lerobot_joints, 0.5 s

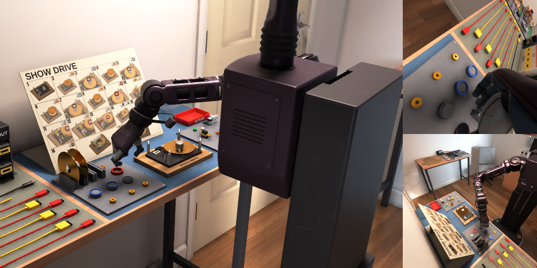R joints 61 42 -75 95 73 -59 -38, 514 -106 73, 20 -21 -96, 14 97 -19, 27, tips 13 12 90, 13 67 91, 5 37 62, -8 34 56, -18 33 50. Torso joints 742. Base. Camera -380 842 754, 52 -75 -41, -81 -59 6
{"j1.pos": 61.0, "j2.pos": 41.8, "j3.pos": -74.7, "j4.pos": 94.9, "j5.pos": 73.3, "j6.pos": -58.7, "j7.pos": -37.8, "grip.pos": 34, "thumb_x.pos": 13.1, "thumb_y.pos": 11.7, "thumb_z.pos": 90.3, "index_x.pos": 13.1, "index_y.pos": 67.0, "index_z.pos": 91.2, "middle_x.pos": 5.1, "middle_y.pos": 36.5, "middle_z.pos": 62.2, "ring_x.pos": -8.4, "ring_y.pos": 33.6, "ring_z.pos": 55.7, "little_x.pos": -18.1, "little_y.pos": 33.0, "little_z.pos": 50.3, "t1.pos": 741.5, "forward.pos": 0.0, "left.pos": 0.0, "turn_left.pos": 0.0}

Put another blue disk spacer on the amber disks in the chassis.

{"j1.pos": 56.4, "j2.pos": 34.9, "j3.pos": -69.9, "j4.pos": 85.0, "j5.pos": 77.4, "j6.pos": -52.3, "j7.pos": -24.1, "grip.pos": 34, "thumb_x.pos": 13.0, "thumb_y.pos": 11.7, "thumb_z.pos": 90.1, "index_x.pos": 13.0, "index_y.pos": 67.7, "index_z.pos": 91.3, "middle_x.pos": 4.9, "middle_y.pos": 36.6, "middle_z.pos": 62.6, "ring_x.pos": -8.4, "ring_y.pos": 33.3, "ring_z.pos": 55.6, "little_x.pos": -17.9, "little_y.pos": 32.5, "little_z.pos": 50.2, "t1.pos": 741.6, "forward.pos": -0.2, "left.pos": -0.1, "turn_left.pos": 0.0}
